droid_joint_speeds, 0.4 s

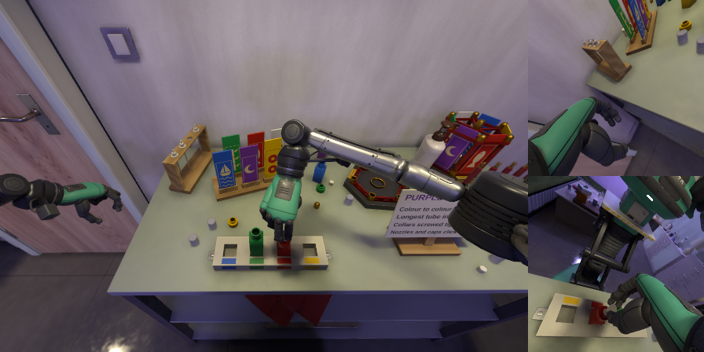R joints 71 27 -77 85 107 -100 -100, 379 -52 924, -4 -2 -100, -94 34 3, 8, tips 16 34 124, 24 57 126, 7 57 125, -10 43 56, -22 41 51. L joints 17 69 -23 81 96 -48 -43, 484 459 848, 1 0 -100, -86 50 0, 39, tips 15 -20 124, 24 -74 126, 6 -73 125, -10 -40 66, -21 -39 60. Torso joints 303. Base. Head 0 40. Camera 114 0 1362, 72 0 -70, 0 -100 0

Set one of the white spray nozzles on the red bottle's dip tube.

[-0.01, -0.03, -0.02, -0.06, 0.00, -0.02, -0.01, 1.00, 0.000, 0.000, 0.000, 0.000, 0.000, 0.000, 0.000, 0.000, 0.000, 0.000, 0.000, 0.000, 0.000, 0.000, 0.000, 0.00, 0.00, 0.00, 0.01, 0.00, 0.00, 0.00, 0.60, 0.000, 0.000, 0.000, 0.000, 0.000, 0.000, 0.000, 0.000, 0.000, 0.000, 0.000, 0.000, 0.000, 0.000, 0.000, 0.000, 0.000, 0.000, 0.000, 0.00, 0.00]
